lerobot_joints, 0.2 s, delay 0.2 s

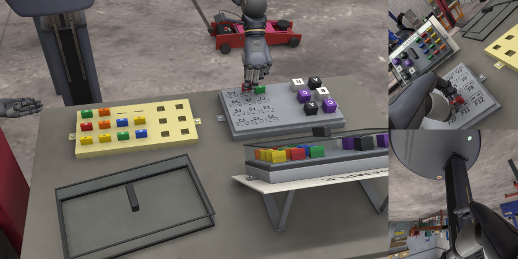R joints 1 53 -86 74 -27 53 -129, 60 -171 684, 5 98 20, -58 19 -80, 96, tips 15 -12 123, 21 106 124, 4 106 125, -13 107 122, -28 104 102. L joints -19 66 20 99 78 -54 -12, 464 503 940, 4 -5 -100, -98 18 -5, 4, tips 15 -37 124, 23 -57 125, 6 -56 125, -10 -43 56, -22 -42 51. Torso joints 746. Base. Camera 1305 79 1666, -68 21 -70, 29 96 0
{"right_j1.pos": 0.7, "right_j2.pos": 53.1, "right_j3.pos": -85.9, "right_j4.pos": 74.5, "right_j5.pos": -27.2, "right_j6.pos": 53.3, "right_j7.pos": -128.9, "right_grip.pos": 100, "right_thumb_x.pos": 15.0, "right_thumb_y.pos": -12.0, "right_thumb_z.pos": 123.1, "right_index_x.pos": 21.1, "right_index_y.pos": 105.7, "right_index_z.pos": 124.2, "right_middle_x.pos": 4.0, "right_middle_y.pos": 106.3, "right_middle_z.pos": 125.3, "right_ring_x.pos": -12.5, "right_ring_y.pos": 106.7, "right_ring_z.pos": 121.6, "right_little_x.pos": -28.2, "right_little_y.pos": 104.4, "right_little_z.pos": 102.2, "left_j1.pos": -19.0, "left_j2.pos": 66.1, "left_j3.pos": 20.3, "left_j4.pos": 99.1, "left_j5.pos": 77.8, "left_j6.pos": -54.4, "left_j7.pos": -12.1, "left_grip.pos": 4, "left_thumb_x.pos": 14.8, "left_thumb_y.pos": -37.4, "left_thumb_z.pos": 123.8, "left_index_x.pos": 23.1, "left_index_y.pos": -57.0, "left_index_z.pos": 125.0, "left_middle_x.pos": 5.7, "left_middle_y.pos": -56.1, "left_middle_z.pos": 124.9, "left_ring_x.pos": -10.0, "left_ring_y.pos": -43.2, "left_ring_z.pos": 55.8, "left_little_x.pos": -22.0, "left_little_y.pos": -42.1, "left_little_z.pos": 50.8, "t1.pos": 745.5, "forward.pos": 0.0, "left.pos": 0.0, "turn_left.pos": 0.0}

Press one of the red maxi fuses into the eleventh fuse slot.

{"right_j1.pos": 0.7, "right_j2.pos": 53.1, "right_j3.pos": -85.9, "right_j4.pos": 74.5, "right_j5.pos": -27.2, "right_j6.pos": 53.3, "right_j7.pos": -128.9, "right_grip.pos": 100, "right_thumb_x.pos": 14.9, "right_thumb_y.pos": -12.0, "right_thumb_z.pos": 123.1, "right_index_x.pos": 21.1, "right_index_y.pos": 105.6, "right_index_z.pos": 124.3, "right_middle_x.pos": 3.9, "right_middle_y.pos": 106.3, "right_middle_z.pos": 125.3, "right_ring_x.pos": -12.6, "right_ring_y.pos": 106.7, "right_ring_z.pos": 121.6, "right_little_x.pos": -28.2, "right_little_y.pos": 104.3, "right_little_z.pos": 102.2, "left_j1.pos": -18.1, "left_j2.pos": 65.3, "left_j3.pos": 18.5, "left_j4.pos": 97.7, "left_j5.pos": 78.5, "left_j6.pos": -53.4, "left_j7.pos": -13.8, "left_grip.pos": 0, "left_thumb_x.pos": 16.1, "left_thumb_y.pos": -58.4, "left_thumb_z.pos": 115.6, "left_index_x.pos": 21.2, "left_index_y.pos": -46.2, "left_index_z.pos": 120.1, "left_middle_x.pos": 5.2, "left_middle_y.pos": -45.5, "left_middle_z.pos": 119.4, "left_ring_x.pos": -10.2, "left_ring_y.pos": -43.5, "left_ring_z.pos": 55.7, "left_little_x.pos": -21.6, "left_little_y.pos": -42.1, "left_little_z.pos": 50.7, "t1.pos": 745.5, "forward.pos": 0.0, "left.pos": 0.0, "turn_left.pos": 0.0}
